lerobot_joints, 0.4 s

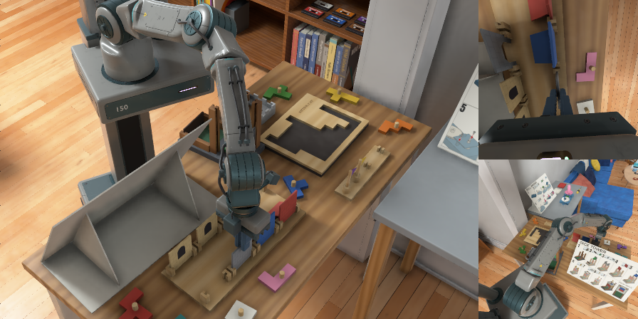R joints -21 66 -42 59 42 67 49, 734 28 90, 1 -1 -100, 92 40 1, 7. Torso joints 542. Base. Camera 1383 -311 1079, -63 32 -71, 44 90 1
{"j1.pos": -21.2, "j2.pos": 66.3, "j3.pos": -42.4, "j4.pos": 59.2, "j5.pos": 41.8, "j6.pos": 67.2, "j7.pos": 48.8, "grip.pos": 6, "t1.pos": 541.8, "forward.pos": 0.0, "left.pos": 0.0, "turn_left.pos": 0.0}

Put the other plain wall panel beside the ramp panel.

{"j1.pos": -21.4, "j2.pos": 64.5, "j3.pos": -42.9, "j4.pos": 59.3, "j5.pos": 40.9, "j6.pos": 68.9, "j7.pos": 49.1, "grip.pos": 0, "t1.pos": 541.9, "forward.pos": 0.0, "left.pos": 0.0, "turn_left.pos": 0.0}
